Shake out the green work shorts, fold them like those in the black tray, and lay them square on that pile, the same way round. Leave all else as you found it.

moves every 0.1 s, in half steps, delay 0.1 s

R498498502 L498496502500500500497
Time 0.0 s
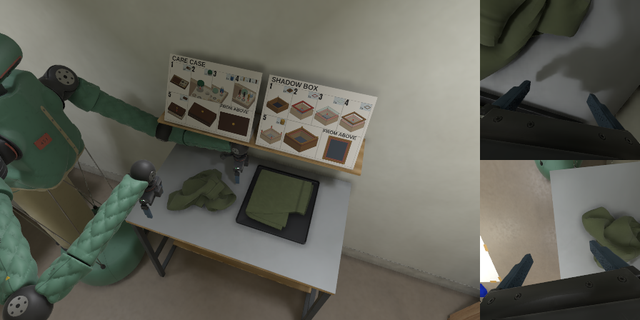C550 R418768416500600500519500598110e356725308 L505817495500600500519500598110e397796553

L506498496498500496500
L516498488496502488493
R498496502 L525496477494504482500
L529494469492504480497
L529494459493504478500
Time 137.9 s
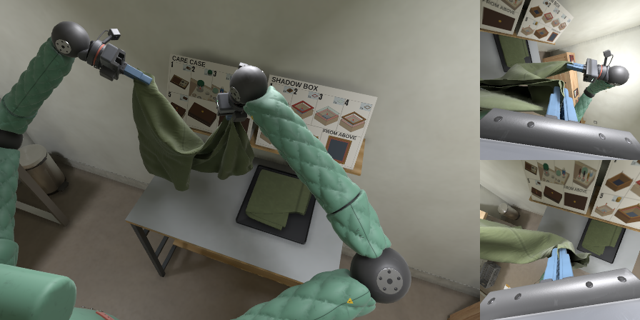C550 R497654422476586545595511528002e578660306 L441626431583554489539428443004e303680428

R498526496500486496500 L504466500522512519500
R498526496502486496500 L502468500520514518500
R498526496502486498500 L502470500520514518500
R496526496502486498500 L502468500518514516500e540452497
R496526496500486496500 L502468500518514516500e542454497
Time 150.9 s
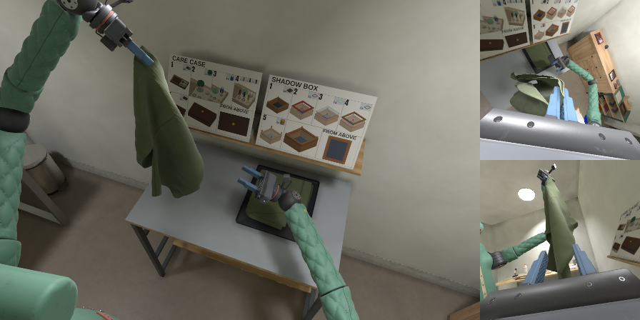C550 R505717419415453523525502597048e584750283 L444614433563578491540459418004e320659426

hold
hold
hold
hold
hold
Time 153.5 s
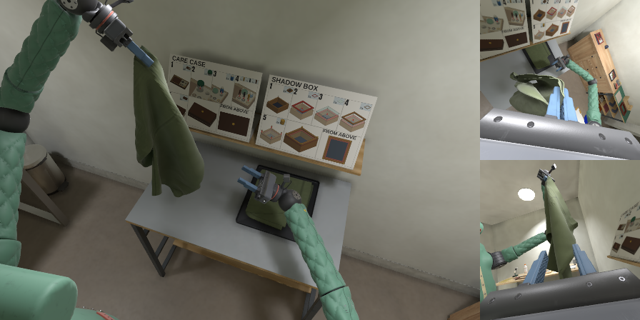C550 R505717419415453523526502597048e584750283 L444614433563578491540459418004e320659426

hold
hold
hold
hold
hold
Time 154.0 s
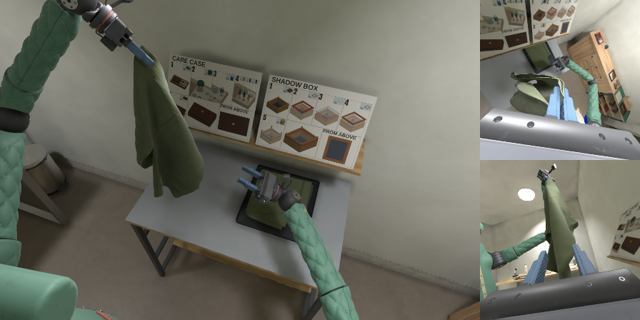C550 R505717419415453523526502597048e584750283 L444614433563578491540459418004e320659426

hold
R492496502498498502500 L496496496
R488494508494494504500 L496496492
R484492516490488508500 L496496490
R480490520488484510500 L496496488
R475490521486480512500 L496496486
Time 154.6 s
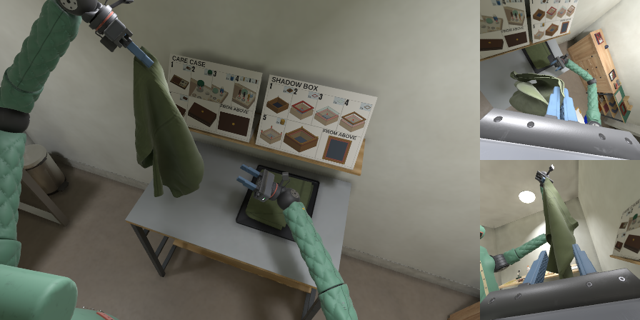C550 R503716422416450520518509598048e582751289 L444614431563578492540459418004e320659426

R473490521484480512500e481512558 L496496484
R474488519484478514500e481510558 L496494482
R472486519486478514500 L496494480
R472488519486478514500 L497494476
R472486519486478514500 L497496476
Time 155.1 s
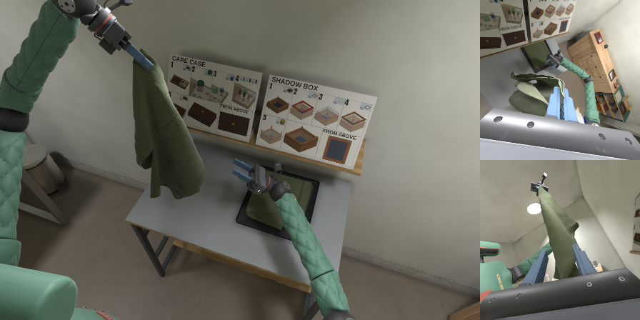C550 R497714427419443512499522598048e578754300 L444614428563578492540459418004e320659426

R470488517486478514500 L499496474e504502502
R468488517486478512500 L499496474e504502502
R468486515488478512500 L497494472e506502502
R468486515488478514500 L499496472e508506502
R468486515488478514500 L499496472e508504502
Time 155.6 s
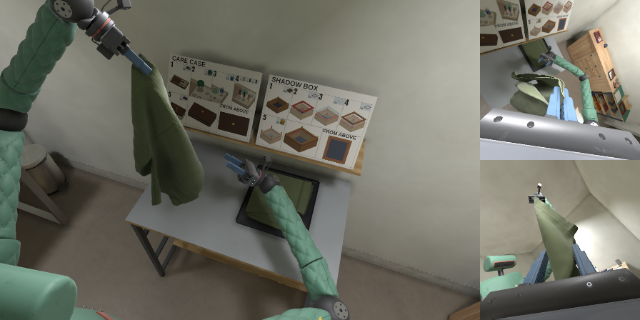C550 R490711433425434503475533591048e573757311 L445614421563578492540459418004e319657425

R466486513488476514500 L499496474e508506504
R464484511488476514500 L499494474e508506504
R462486511488478514500 L497496474e508508504
R462486509488478514500 L497496472e506506502
R460484509490476512500 L499496474e504504502
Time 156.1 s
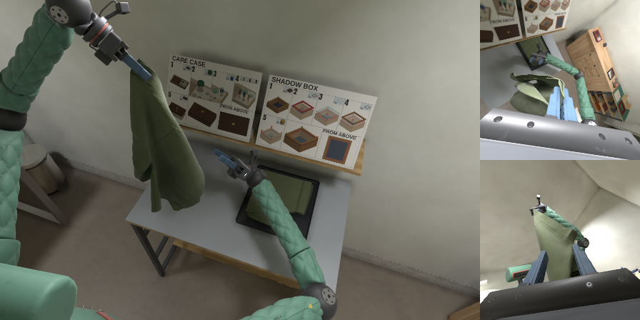C550 R482709436433426497455538581048e566760322 L445614415563578492540459418004e319656425

R460484507490476512500 L499496476
R458484505492474512500 L499496478
R458488503492474512500 L496496482
R458484503494474510500e461508551 L496494484
R458484501494474510500e461506549 L496494484
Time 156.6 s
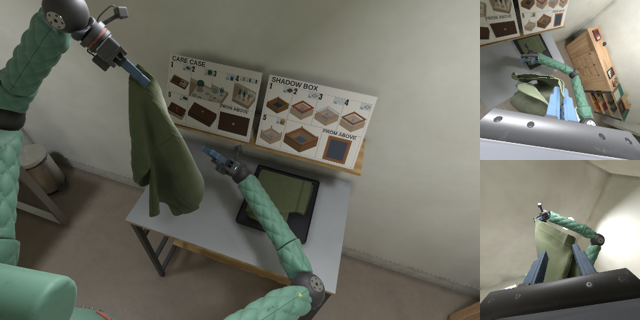C550 R471705438443418488432538563048e558763332 L446614410563578491540459418004e319655424

R458484499496472510500e459506549 L498496486
R458486497498472510500e457510549 L498496488
R460486495498472510500e457510547 L498496492
R460486495498472510500e457510543 L498496494
R458486493498472510500
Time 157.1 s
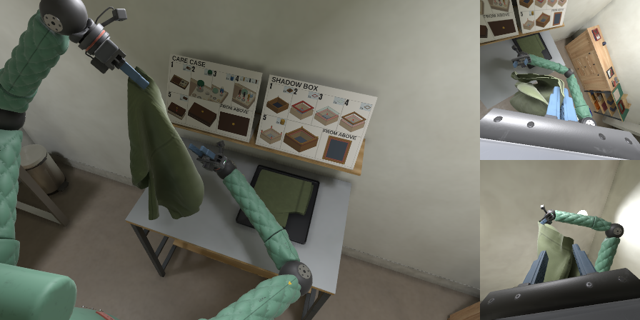C550 R461702438455413478416533543048e550765342 L446614408563578491540459418004e319655424

R460486491500472510500
R460486491500472508500
R462486491500474508500
R466488491500476508500
R472490491500480508500
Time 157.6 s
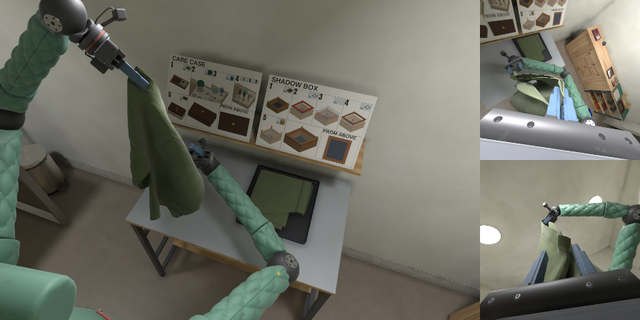C550 R452700437467410470406526523048e540767350 L445614408563577491540459418004e319655424

R480492494502486504500e473500523
R490494494e484498516
R498494496500498502500e492496510
Re492500506
R502496496500500500500
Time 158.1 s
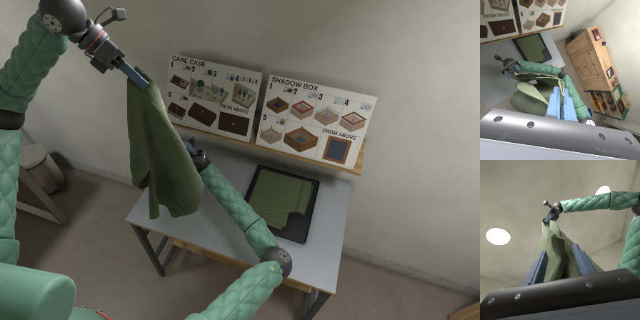C550 R448699436473409467404523515048e537767353 L445614408563577491540459418004e319655424

hold
hold
hold
R504498496 L498496494
hold
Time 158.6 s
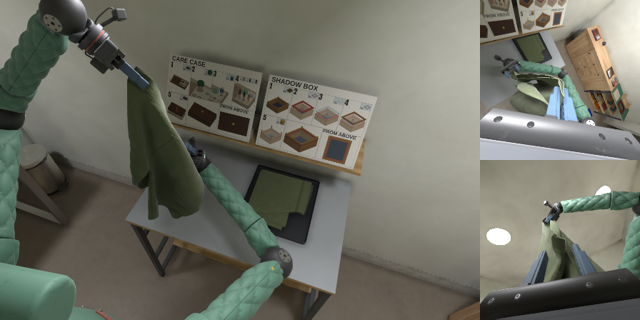C550 R449699436473410467404524515048e538766353 L445614408563577491540459418004e319655424

hold
hold
hold
hold
hold
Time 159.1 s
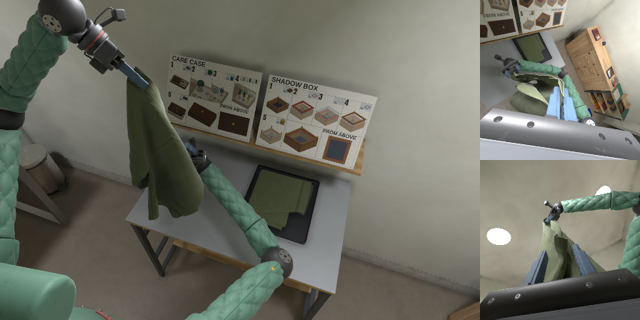C550 R449699436473410467404524515048e538766353 L445614408563577491540459418004e319655424

hold
hold
hold
hold
hold
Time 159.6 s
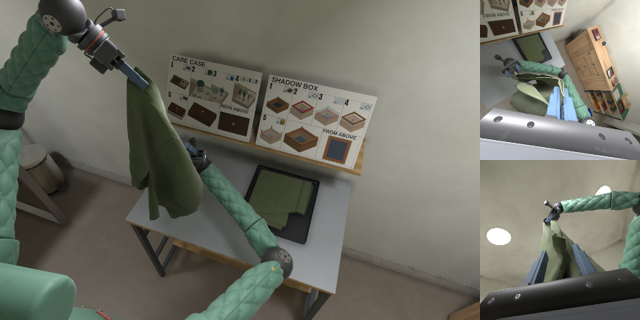C550 R449699436473410467404524515048e538766353 L445614408563577491540459418004e319655424

hold
hold
hold
hold
hold
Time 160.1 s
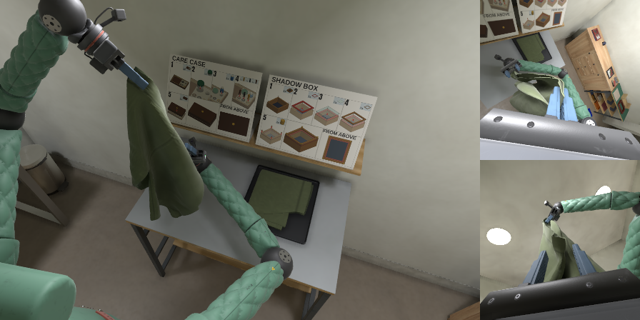C550 R449699436473410467404524515048e538766353 L445614408563577491540459418004e319655424

hold
hold
hold
hold
hold
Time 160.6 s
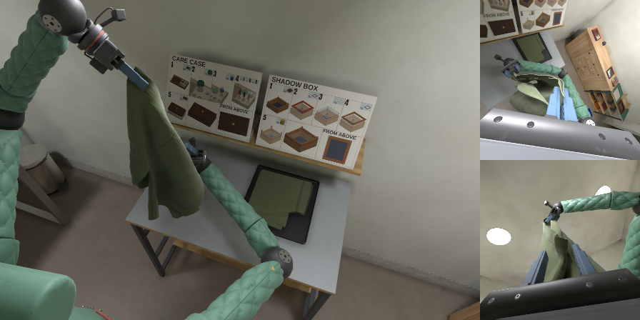C550 R449699436473410467404524515048e538766353 L445614408563577491540459418004e319655424

hold
hold
hold
hold
hold
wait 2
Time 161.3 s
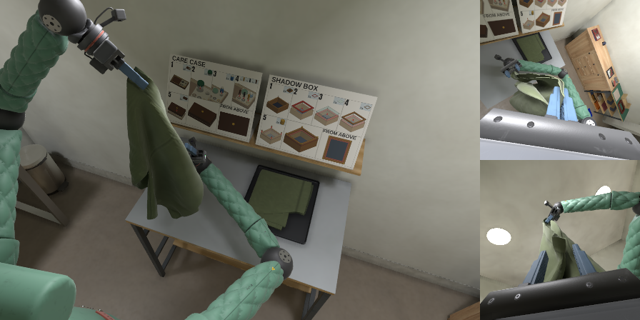C550 R449699436473410467404524515048e538766353 L445614408563577491540459418004e319655424

hold
hold
hold
hold
hold
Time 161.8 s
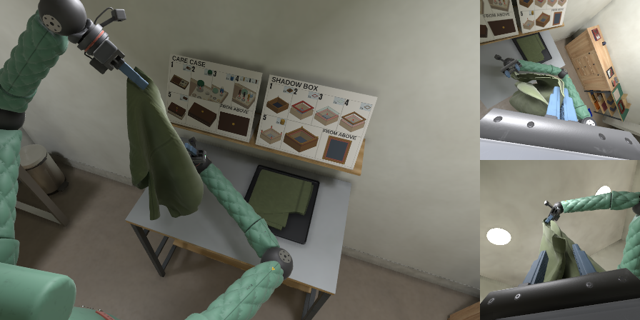C550 R449699436473410467404524515048e538766353 L445614408563577491540459418004e319655424

hold
hold
hold
hold
hold
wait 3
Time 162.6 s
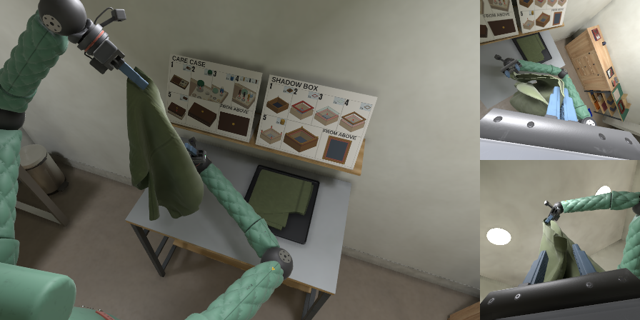C550 R449699436473410467404524515048e538766353 L445614408563577491540459418004e319655424

hold
hold
hold
R498494494
R496490492
R494484488
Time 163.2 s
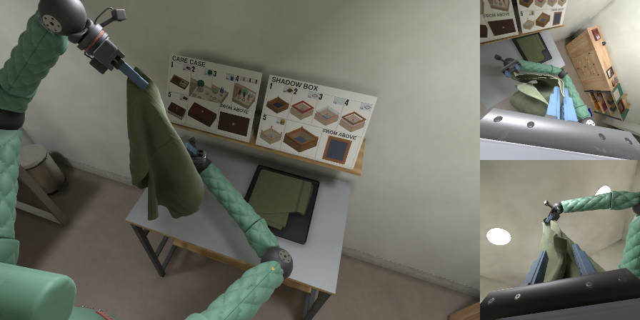C550 R449698435473410467404524515048e538766353 L445614408563577491540459418004e319655424

R490480484
R488476482
R488476482
R490474484
R490474484
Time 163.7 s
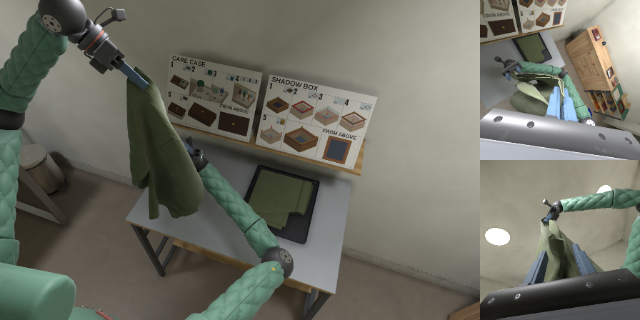C550 R446693432473410467404524515048e538766352 L445614408563577491540459418004e319655424

R488472484
R490474484
R490474486e498490510
R492472486
R492470488
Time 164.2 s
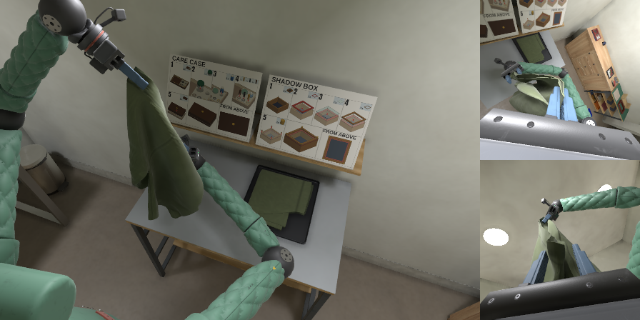C550 R443686429473410467404524515048e539764353 L445614408563577491540459418004e319655424

R494474490
R496478492
R498484492
R498490494
hold
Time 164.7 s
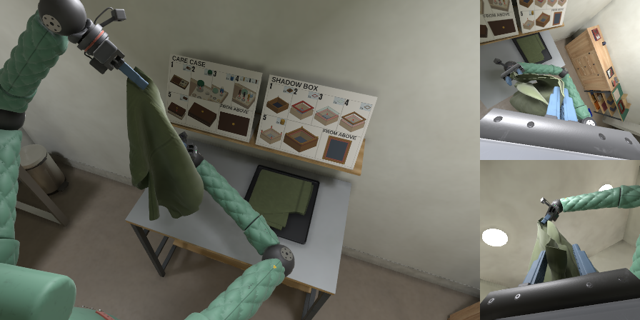C550 R442683428473410467404524515048e539763354 L445614408563577491540459418004e319655424

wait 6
R500496496500500500488
hold
hold
hold
R500496496500500500490
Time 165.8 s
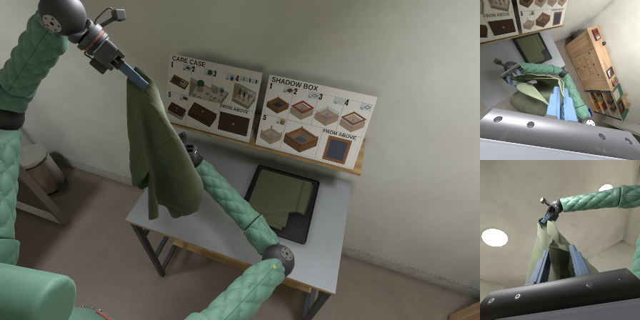C550 R442683427473410467404524515036e539763354 L445614408563577491540459418004e319655424

R500494496500500500490
R500494496500500500497
hold
hold
hold
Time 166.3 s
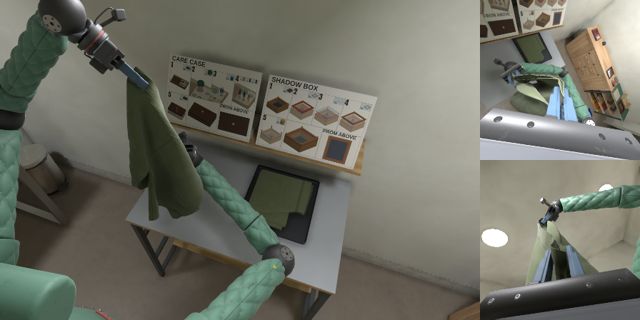C550 R442682427473410467404524515023e539763354 L445614408563577491540459418004e319655424

hold
hold
R500498498502500500490
R500496496
R500494496500500500497
hold
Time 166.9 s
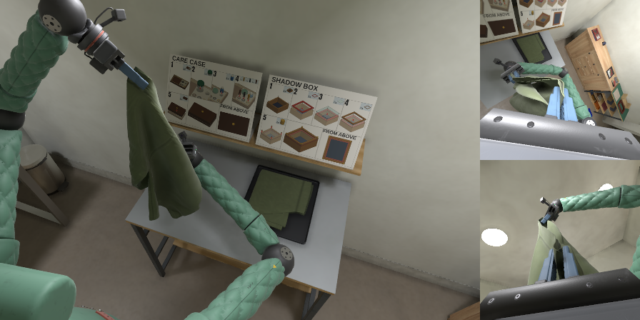C550 R442682427473410467404524515011e539763354 L445614408563577491540459418004e319655424

hold
R500498496500500500489
hold
hold
hold
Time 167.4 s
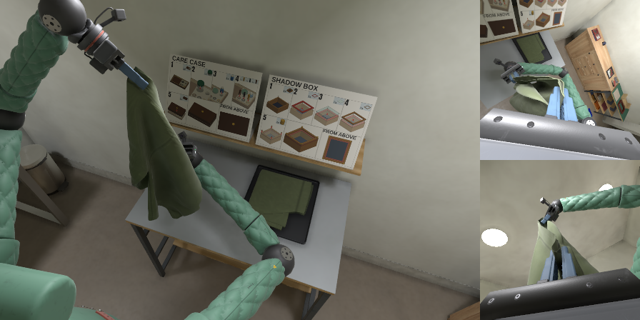C550 R442682427473410467404524515009e539763354 L445614408563577491540459418004e319655424

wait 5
R506496496500502498500 L496498498500500498500
R512496494498504494500 L490500500
R518496490494506490500 L484504502498500498500
R522496487492506486500e543480471 L480508504498500498500
R528496485490510482500e557470461 L476512505498500496500
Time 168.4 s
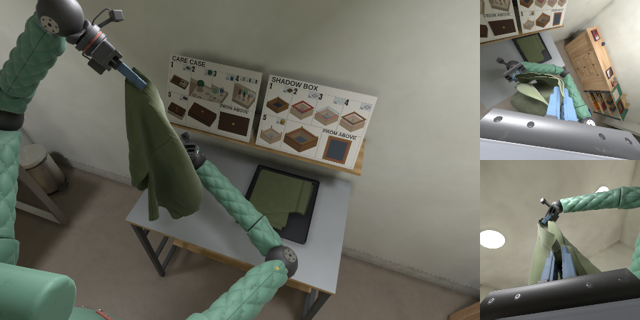C550 R445682427467410471406529517009e545761350 L443615409564576491539457419004e316658425

R534494483491512478500 L470516507498498496500
R534496481491514476500 L468518507498498496500
R532494483491514476500 L468518507498498496500e464538503
R530494483493514476500 L468520507496500494500e464542503
R530494483493514474500 L466520507496500494500e466544503
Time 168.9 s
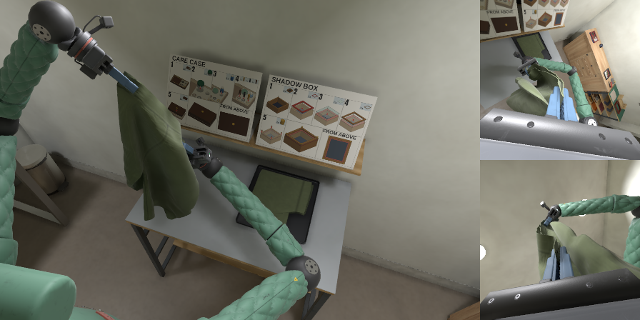C550 R453681423448417483416548523003e562751336 L435620411567574490539454420004e306665425

R528496483493514474500 L466522509496498496500e466546503
R524496483493514474500 L470524507498498496500e468540501
R524496485495514474500 L470524507498498496500
R522494485497514474500 L470524507498498496500
R520496484497516476500 L470524507496498496500
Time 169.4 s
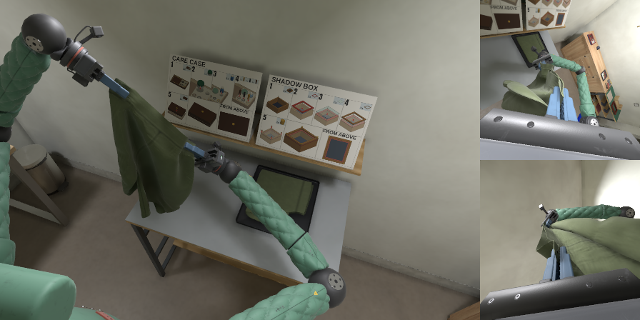C550 R460681419429430495432567530003e575738321 L428627414570571489538451422004e296674424

R516496484497516476500 L470526507496500496500
R514496486497514474500 L470526507496500496500
R512494486497514474500 L472526507496498496500
R510494486497514474500 L472526507498498496500e466534491
R508494486499516474500 L472526507498498496500
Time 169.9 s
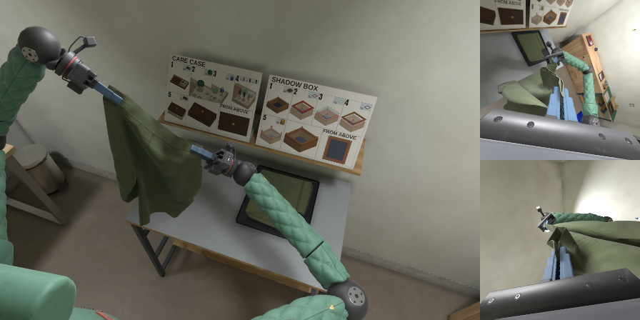C550 R464681416415447508453581535003e584726308 L421635417573568488537447424004e287683422

R504496488501514474500 L472526505498498496500
R502496488499514474500e515446474 L474528505496498494500
R502496490499514474500e513442476 L474530507
R502494488499512472500 L474530507496498496500
R500496488499512472500 L474530507496498496500
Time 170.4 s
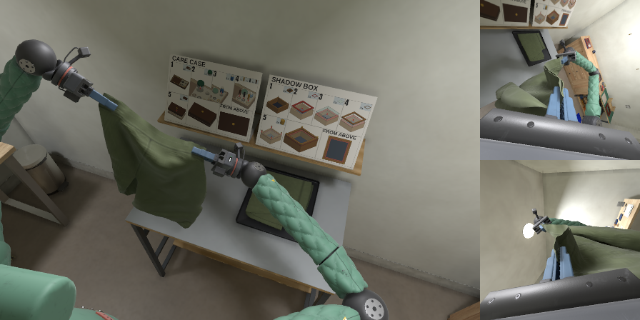C550 R466680413407470520479590539003e588712299 L414644419576564488536443426004e278691419

R500496488499510472500 L476530507496498496500
R498496486499510470500 L476532505
R500494488499508470500 L478532505498498496500
R500494488499508470500 L478532505498498496500
R498496488499508470500 L480534508496498496500e472530483
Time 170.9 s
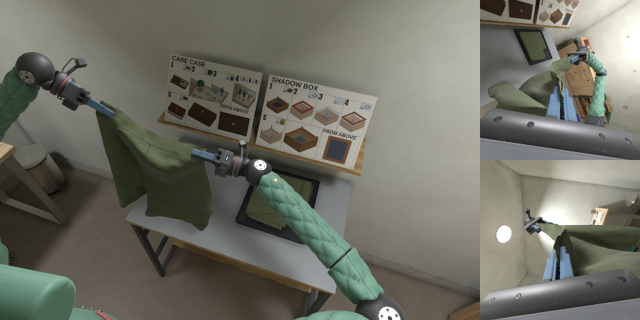C550 R467680411404491527503592538003e590697291 L409652421578562488536441428004e270699414

R498496486499508470500 L480532508
R500496486499506470500 L480532506496498498500
R500496486499506470500 L480534506
R500494488499506470500 L482536506498498496500
R500494488499506472500 L482534506498498496500
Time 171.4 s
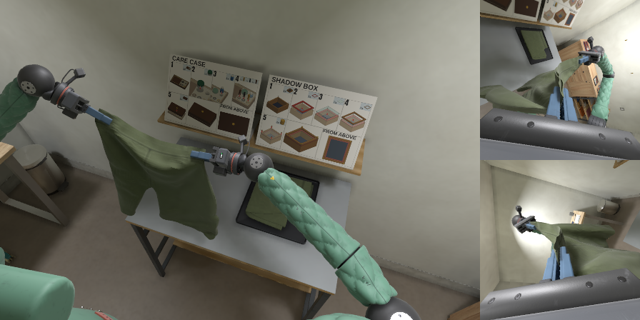C550 R467679408408518534531588536003e589681286 L404662424580559488535438430004e262705409

R500496486499506470500 L482534506496498496500
R500496486501506470500 L482534506
R500494486501506470500e484438496 L484534506498498498500e476520483
R500494488499506470500e480434500 L484534506498498498500
R500494488499506470500 L484534506496498498500
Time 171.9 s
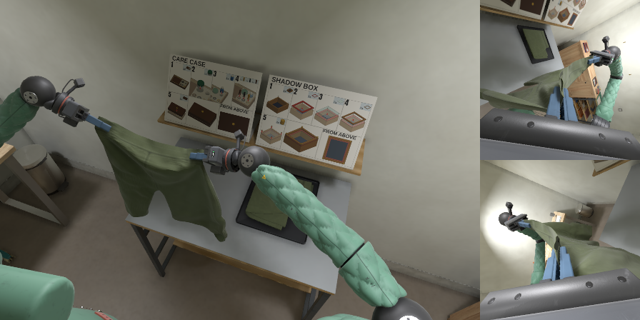C550 R467679406416539538551579534003e586666282 L400671426581557488535436432004e255711403

R500494488499504474500 L486530506
R500494490501504478500 L490524504498498498500
R502496492500504484500 L494518502
R502496492500502488500 L496510500
L498504498
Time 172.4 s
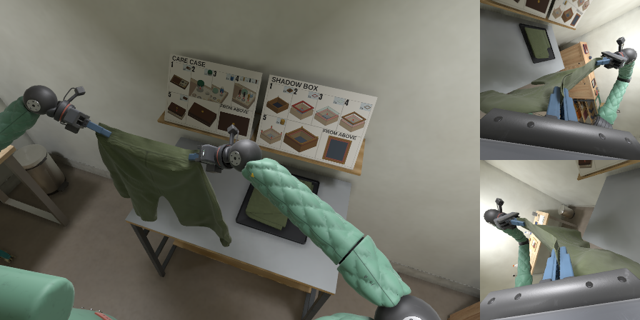C550 R467678404426554541567568532003e583656280 L397678427583555488534434434004e251714400

hold
L498496498
hold
hold
hold
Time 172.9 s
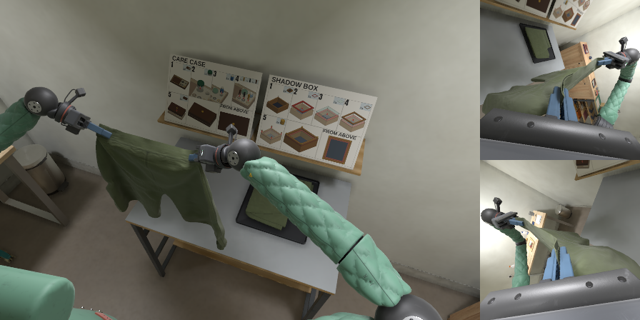C550 R467678404427555541568566532003e583656280 L397679427582555488534434434004e251714399

hold
hold
hold
L498496498
hold
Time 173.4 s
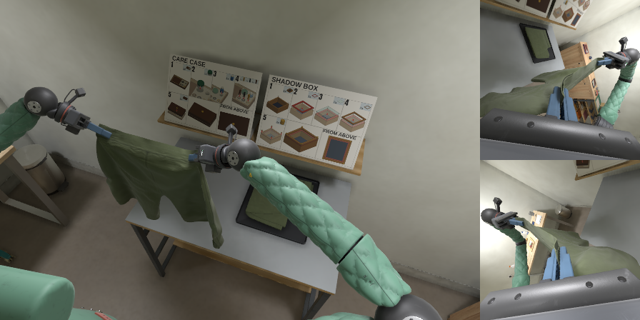C550 R467678404427555541568566532003e583656280 L397679427583555488534434434004e251714399

hold
hold
hold
hold
hold
